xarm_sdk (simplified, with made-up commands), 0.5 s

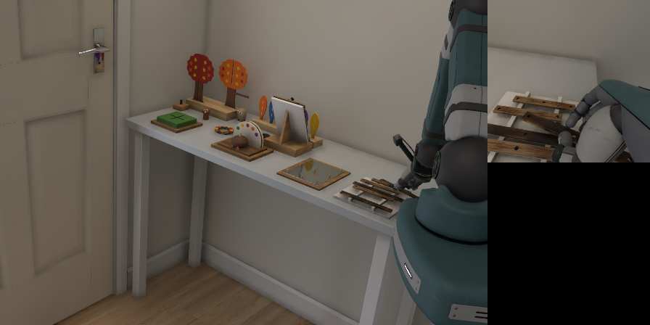R 26 -526 46, 44 -35 -83, -73 -67 -11, 2, tips 18 34 106, 18 59 108, 7 44 68. Base. Camera 419 913 681, 2 -92 -39, -99 -6 9
arm.set_servo_cartesian([25.8, -526.1, 46.4, -172.7, -33.4, -51.6])
arm.set_gripper_position(22)
arm.move_thumb(18.1, 33.6, 106.1)
arm.move_index(18.2, 58.5, 108.0)
arm.move_middle(6.7, 43.7, 68.0)
base.move(0.0, 0.0, 0.0)

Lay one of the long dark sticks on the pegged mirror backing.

arm.set_servo_cartesian([22.0, -526.6, 46.2, -172.7, -33.3, -52.2])
arm.set_gripper_position(0)
arm.move_thumb(18.1, 35.5, 105.0)
arm.move_index(18.3, 56.5, 106.8)
arm.move_middle(6.7, 43.7, 68.1)
